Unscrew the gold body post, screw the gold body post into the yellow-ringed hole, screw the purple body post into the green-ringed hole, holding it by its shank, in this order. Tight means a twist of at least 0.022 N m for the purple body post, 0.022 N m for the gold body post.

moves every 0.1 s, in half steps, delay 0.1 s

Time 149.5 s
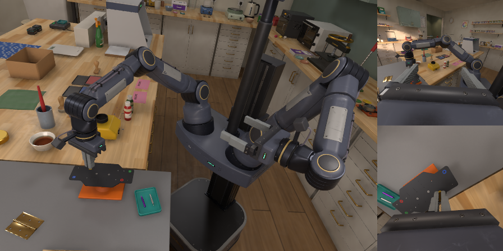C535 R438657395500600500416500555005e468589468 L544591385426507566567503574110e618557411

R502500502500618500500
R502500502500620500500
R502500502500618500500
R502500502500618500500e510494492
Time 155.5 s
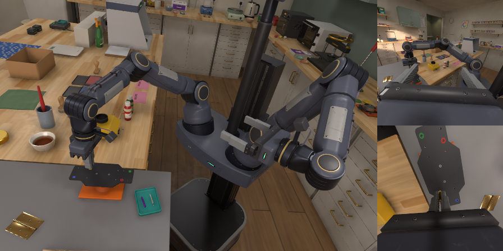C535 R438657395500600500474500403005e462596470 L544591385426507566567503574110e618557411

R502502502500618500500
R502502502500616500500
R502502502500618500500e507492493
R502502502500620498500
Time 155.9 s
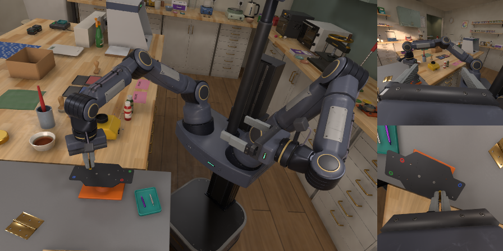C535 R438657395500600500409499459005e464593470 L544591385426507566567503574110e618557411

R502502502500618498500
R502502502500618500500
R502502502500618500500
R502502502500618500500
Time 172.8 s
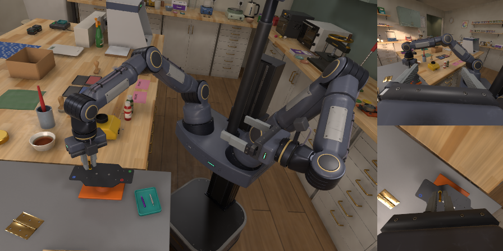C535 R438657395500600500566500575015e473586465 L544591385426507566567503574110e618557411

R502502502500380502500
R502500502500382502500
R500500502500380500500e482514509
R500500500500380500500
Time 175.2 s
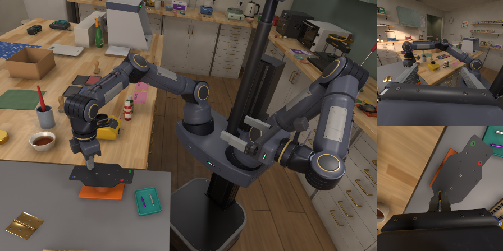C535 R438657395500600500562500422005e460598470 L544591385426507566567503574110e618557411

R502500502500504500500
R502500502500524500500e498504502
R502500502500552500500
R502500502500582500500
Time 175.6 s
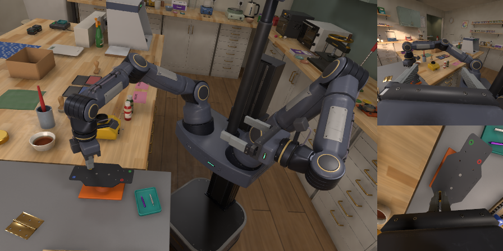C535 R438657395500600500556500417005e460598471 L544591385426507566567503574110e618557411

R502502502500606500500
R502502502500616500500
R502500502500616500500
R502500502500620500500e507492497
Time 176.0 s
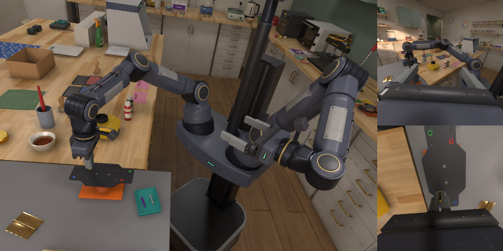C535 R438658395500600500488500401005e462596470 L544591385426507566567503574110e618557411

R502500502500618500500
R502500502500618500500
R502502502500620500500
R502502502500618500500
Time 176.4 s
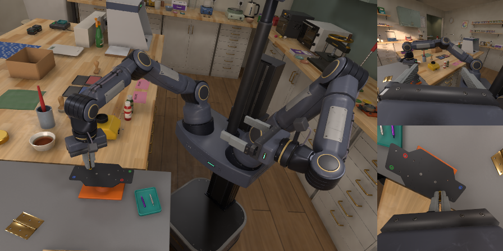C535 R438658395500600500414500448005e464594469 L544591385426507566567503574110e618557411

R502500502500618498500
R502500502500616498500e507494495
R502500502500618500500
R502500502500618500500
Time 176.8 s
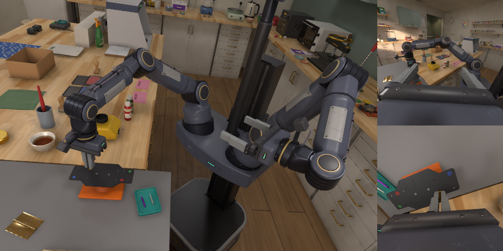C535 R438658395500600500406500534005e466591468 L544591385426507566567503574110e618557411

R502502502500620500500
R502500502500616500500
R502500502500618500500
R502500502500618500500
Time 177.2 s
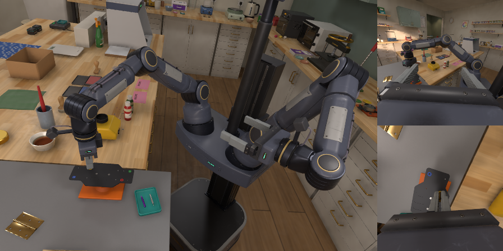C535 R438658395500600500468500595005e469589467 L544591385426507566567503574110e618557411

R502500502500618500500e509494494
R502500500500616500500
R502500502500618500500
R502500502500620500500
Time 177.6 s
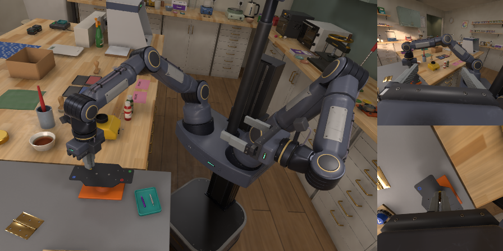C535 R438658395500600500553500585005e472587465 L544591385426507566567503574110e618557411

R502500502500618500500
R502500500500616500500
R502500500500616500500
R502500500500592500500e509496496
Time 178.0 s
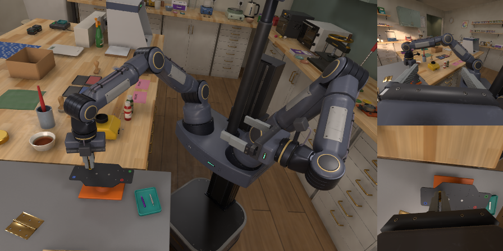C535 R438658396500600500599500512005e476585462 L544591385426507566567503574110e618557411

R502500502500568500510
R502500502500538500500
hold
hold
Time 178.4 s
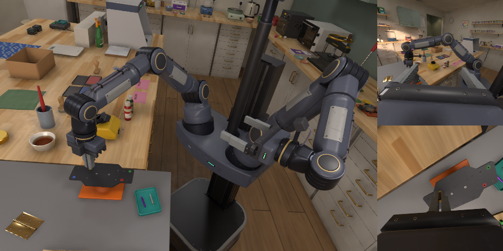C535 R438658396500600500592500460005e478584461 L544591385426507566567503574110e618557411

hold
R500502502
hold
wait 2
R502500502500476502500
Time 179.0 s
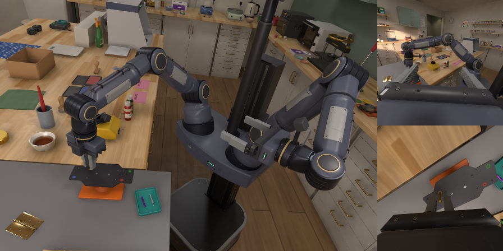C535 R438658395500600500592500460015e478584461 L544591385426507566567503574110e618557411

R502500500500446502500
R500500500500416500500
R500502502500394500500
R502502502500384500500
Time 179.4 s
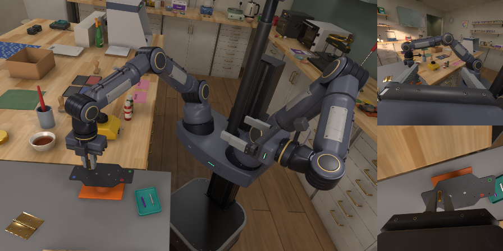C535 R438658395499600500599501487015e477585462 L544591385426507566567503574110e618557411

R502500502500382500500
R500500502500384500500
R500502502500382500500e479512512
R502502502500382500500
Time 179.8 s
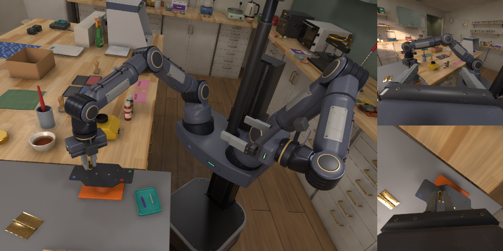C535 R438658395500600500567500575015e473586464 L544591385426507566567503574110e618557411

R500502502500380500500
R502500502500382500500
R502500502500382500500
R502500502502380500500
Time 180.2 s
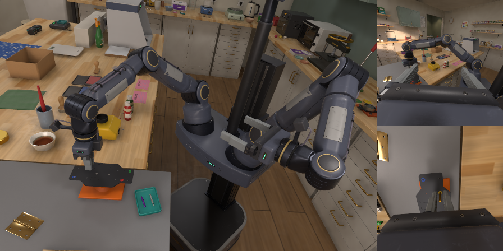C535 R438658395500600500485500599015e470588466 L544591385426507566567503574110e618557411

R500502500502384500500
R502502500500384500500e482516507
R500502502500380500500
R499500504500380500500
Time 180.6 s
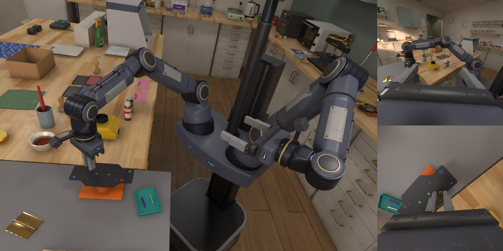C535 R438658395500600500414500550015e467591468 L544591385426507566567503574110e618557411

R502500502500380500500
R502502500500382500500
R502502500500382500500
R502502502500384500500
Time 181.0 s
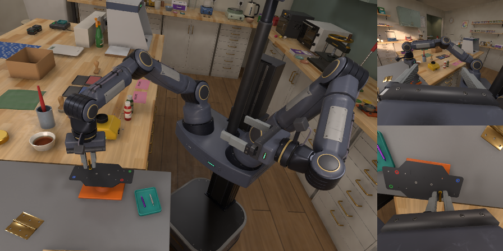C535 R438658395500600500407500463015e464593469 L544591385426507566567503574110e618557411

R502500502500384500500e486516508
R500500502500382502500
R500502502498380500500
R502502502500382500500
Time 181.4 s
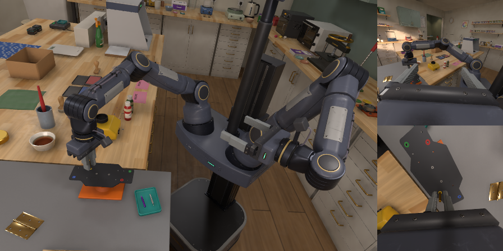C535 R438658395500600500469500405015e462596470 L544591385426507566567503574110e618557411

R502500502500388500500
R502500500500406500500
R500500502500432500485
R502500502500464500500
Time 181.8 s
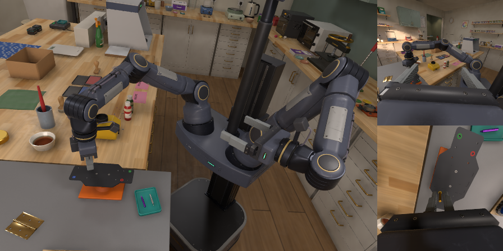C535 R438658395500600500548500412015e461598470 L544591385426507566567503574110e618557411

hold
hold
R500502500498504500500
R500502500498524500500
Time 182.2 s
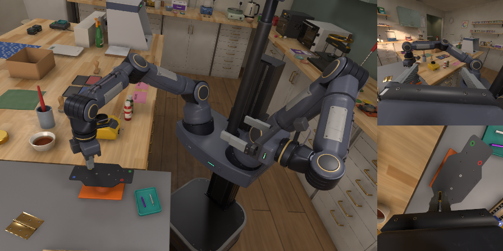C535 R438658396500600501562500421005e460598470 L544591385426507566567503574110e618557411

R500502500500552500500e500502500
R500502500500582500500
R500502502500606502500
R500502502500616502500
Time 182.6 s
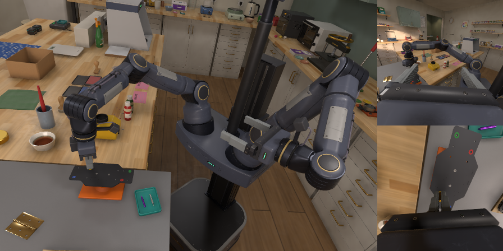C535 R438658395501600500529500404005e461598470 L544591385426507566567503574110e618557411

R500502502500618500500
R500502502500618500500
R500502502500620500500e507492497
R502502502500618500500
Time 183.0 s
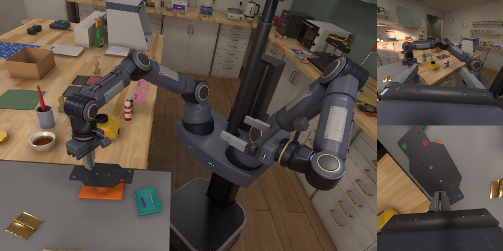C535 R438658395500600500445500417005e463594470 L544591385426507566567503574110e618557411

R502502502500618500500
R502502502500618500500
R502502502500616500500
R502502502500616498500e509494494
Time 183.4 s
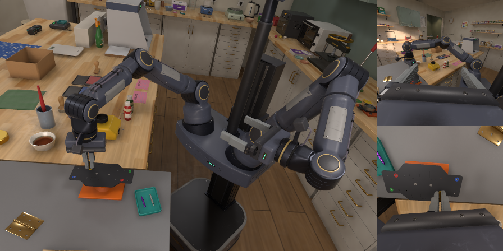C535 R438658395500600500400500491005e465592469 L544591385426507566567503574110e618557411

R502502502500620498500
R502502502500616500500
R502502502500618500500
R502502502500618500500
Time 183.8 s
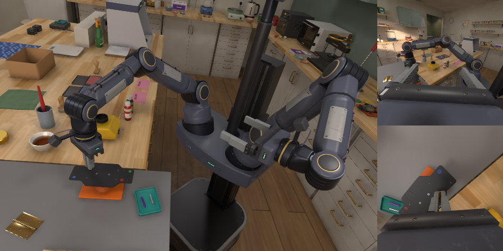C535 R438658395500600500430500571005e468590467 L544591385426507566567503574110e618557411

R502502502500616498500e509494494
R502502500500618498500
R502502500500618500500
R502502500500616500500
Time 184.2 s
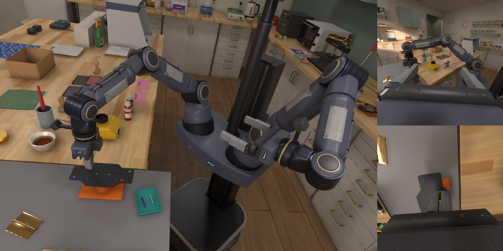C535 R438658395500600500512500599005e471588466 L544591385426507566567503574110e618557411

R502502500498616500500
R502502500500618500500e511494494
R502502500500620500500
R502502500500620500500
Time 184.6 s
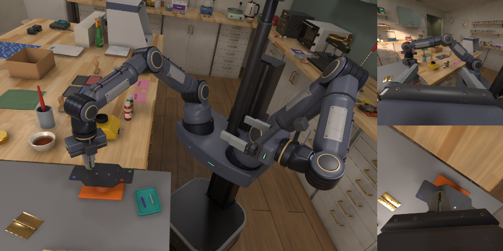C535 R438658396500600500584500554005e474586464 L544591385426507566567503574110e618557411

R502502500500616500500
R502502500500594500500
R502502500498566502510
R502502500498536502500
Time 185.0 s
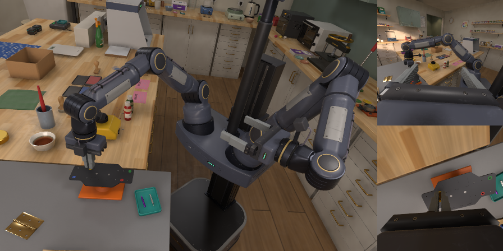C535 R438658396500600501598500482005e477585461 L544591385426507566567503574110e618557411

hold
hold
hold
hold
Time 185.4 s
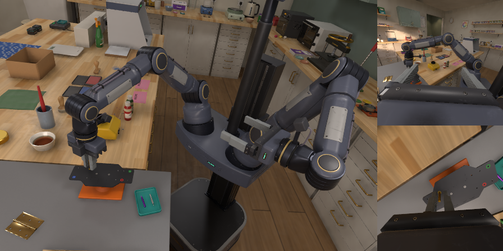C535 R438658395500600500592500460015e478584461 L544591385426507566567503574110e618557411

hold
R500500502500476500500
R500500502500446500500
R499502504500416500500
R500500502500394500500
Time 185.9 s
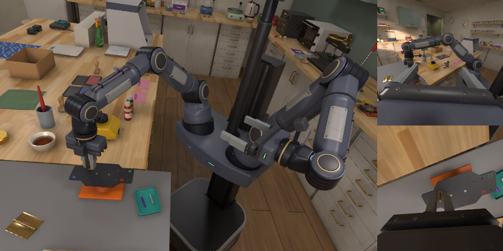C535 R438658395500600500599500486015e477584462 L544591385426507566567503574110e618557411

R500500502502384500500e480512511
R502502502500384500500
R502502502500384500500
R502500502500384500500
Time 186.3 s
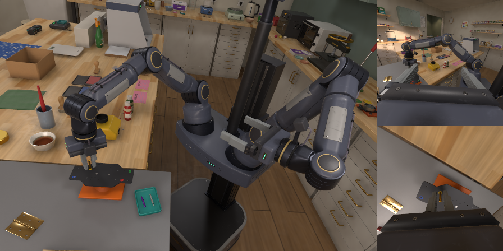C535 R438658395500600500574500567015e473586464 L544591385426507566567503574110e618557411

R500502502500384500500
R500502502500380500500
R502502500500384500500
R502500500500384500500e482514509
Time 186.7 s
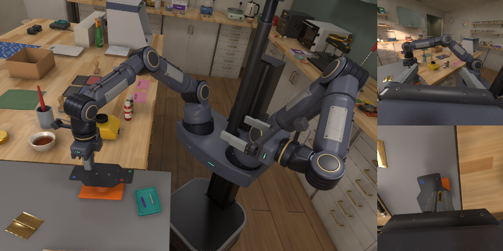C535 R438658396500600500506500600015e471588466 L544591385426507566567503574110e618557411

R502500502500382500500
R499502504500382500500
R502502502500380500500
R502500500500384502500
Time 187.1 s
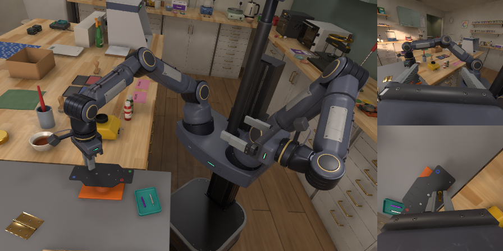C535 R438658396500600500420500560015e467590467 L544591385426507566567503574110e618557411

R502500500500380500500
R502502502500382500500
R500502502500380500500e484516507
R502500502500382500500
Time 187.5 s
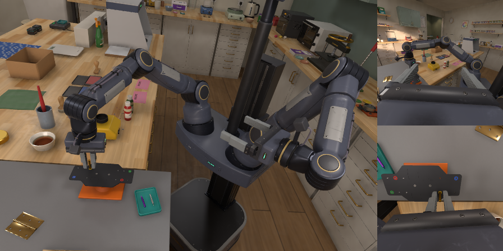C535 R438658395500600500401500486015e465592469 L544591385426507566567503574110e618557411

R500502502500384500500
R502500502500384502500
R502500500500382502500
R500500500500384500500
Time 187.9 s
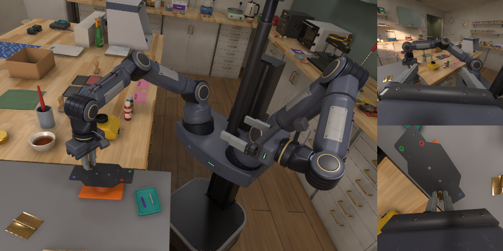C535 R438658396500600500459500409015e463595470 L544591385426507566567503574110e618557411

R500502502500384500500e487518504
R502502502500386500500
R502502502500408500500
R502500500500434500485
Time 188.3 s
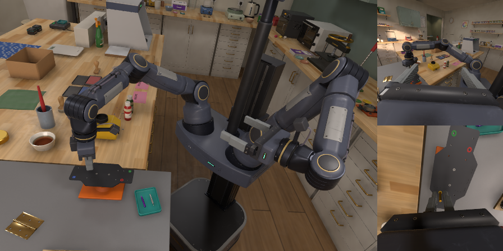C535 R438658395500600500541500409015e461598470 L544591385426507566567503574110e618557411

R502500502500464500500
hold
hold
hold
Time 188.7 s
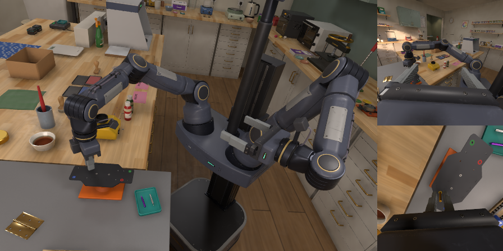C535 R438658396500600500561500420011e460598471 L544591385426507566567503574110e618557411

hold
R500502502500504500500
R500502502500524500500
R500502502500550500500
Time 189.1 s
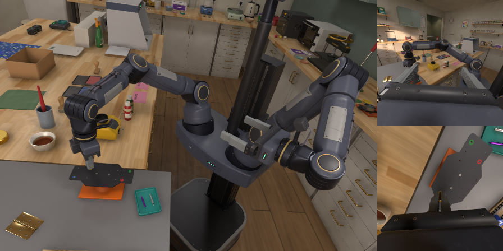C535 R438658395500600500560500420005e460598470 L544591385426507566567503574110e618557411

R500502502500580500500
R500502502500606500500e504492499
R500502502500614502500
R500502502500620502500
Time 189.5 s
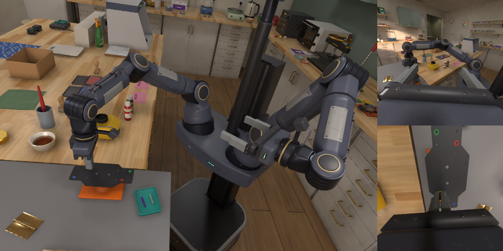C535 R438658395500600500508500400005e461597470 L544591385426507566567503574110e618557411

R500502502500620500500
R500502502500618500500
R500502502500616500500e507494495
R500502502500620500500
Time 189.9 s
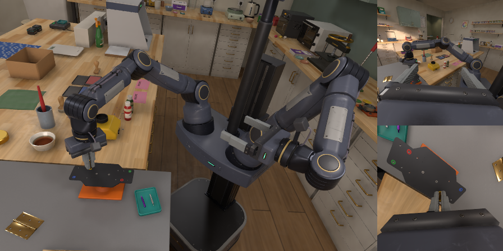C535 R438658395500600500421500439005e463594469 L544591385426507566567503574110e618557411

R500502502500620500500
R500502502500616500500
R500502502500616500500
R500502502500618500500
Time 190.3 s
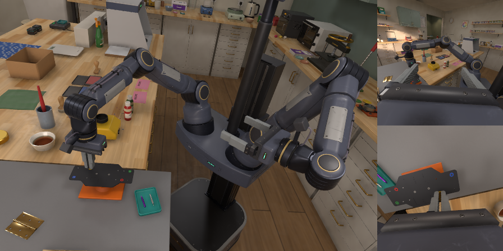C535 R438658395500600500403500524005e466592468 L544591385426507566567503574110e618557411

R500502502500620500500e509492494
R502502502500618500500
R502502502500618500500
R502502502500616500500
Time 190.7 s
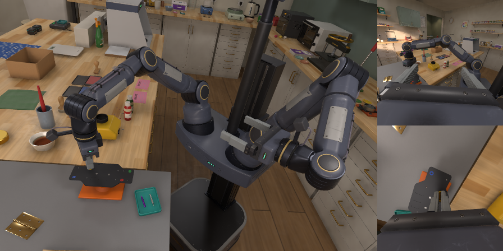C535 R438658395500600500457500590005e468589467 L544591385426507566567503574110e618557411

R500502502500620500500
R500502502500618500500e512494492
R500502500500618500500
R500502500500618500500
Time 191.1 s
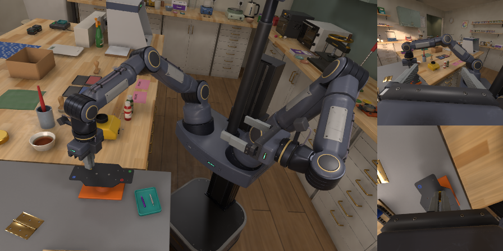C535 R438658396500600500543500590005e472587465 L544591385426507566567503574110e618557411

R500502500500620500500
R502502502500620502500
R502502502500618502500
R500502500500614500500e511496494
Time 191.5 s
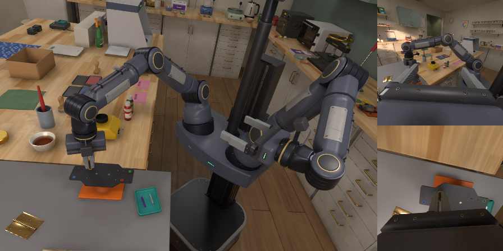C535 R438658396500600500597500523005e475585463 L544591385426507566567503574110e618557411

R500502500500592500500
R500502500498566500510
R500502500498536502500
R500502500500512502500
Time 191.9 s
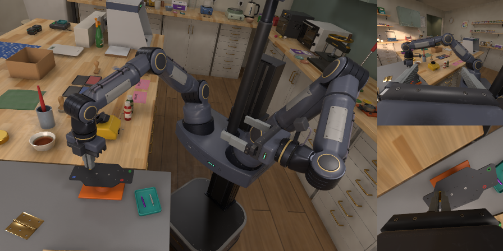C535 R438658396500600500592500462005e477585461 L544591385426507566567503574110e618557411

hold
hold
R502500502
hold
hold
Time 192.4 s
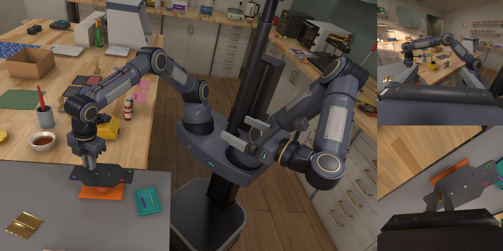C535 R438658395500600500592500460015e478584461 L544591385426507566567503574110e618557411

R502500502500476500500
R502500502500446500500
R500502502500416500500
R500502502500394500500
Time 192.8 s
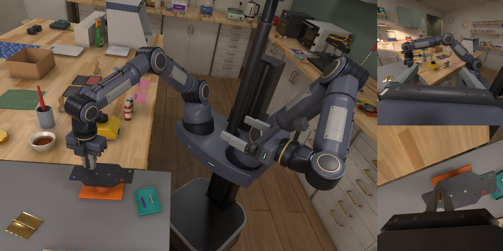C535 R438658395500600500599500486015e477584462 L544591385426507566567503574110e618557411

R502500502500384500500
R502500502500384500500
R500500502500382500500e479512512
R500502502500384500500
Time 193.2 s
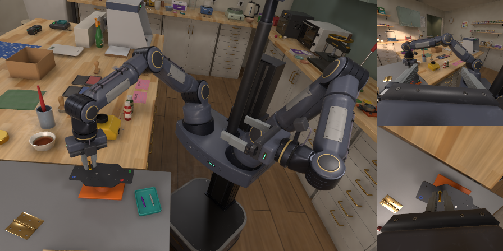C535 R438658396500600500575500566015e474585464 L544591385426507566567503574110e618557411

R502502502500382500500
R502502500500382500500
R500500502500384500500
R502500502500382500500
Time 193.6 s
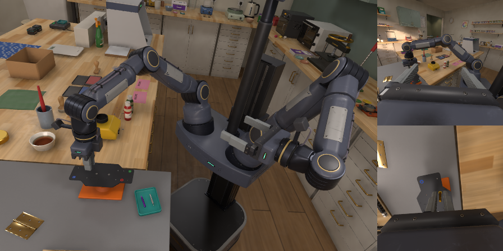C535 R438658395500600500507500600015e471588466 L544591385426507566567503574110e618557411

R502502502500382500500
R502502502500380500500e482514507
R502500502500380500500
R500500502500384502500
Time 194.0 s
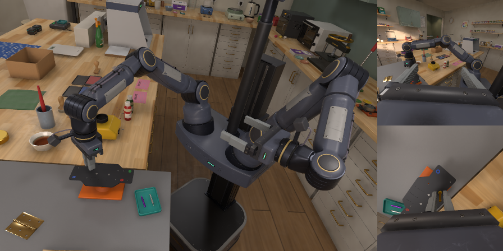C535 R438658395500600500426500568015e467590468 L544591385426507566567503574110e618557411

R502502500500382502500
R502502500500384500500
R500500502500382500500e485516505
R500500502500380500500
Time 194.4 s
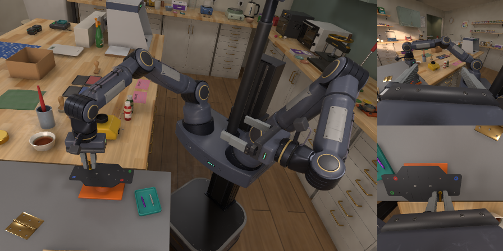C535 R438658395500600500403500475015e465592469 L544591385426507566567503574110e618557411

R502502502500382500500
R502502502500382502500
R502502502500382502500
R500500502500382500500e489516504
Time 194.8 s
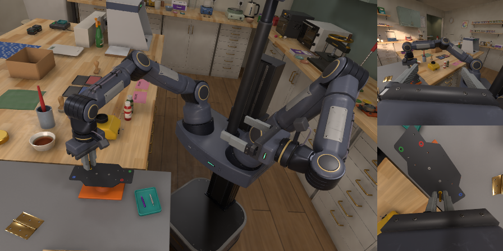C535 R438658396500600500458500409015e463595470 L544591385426507566567503574110e618557411

R500500500500382500500
R502502500500386500500
R502502502500406500500
R500500502500434500485
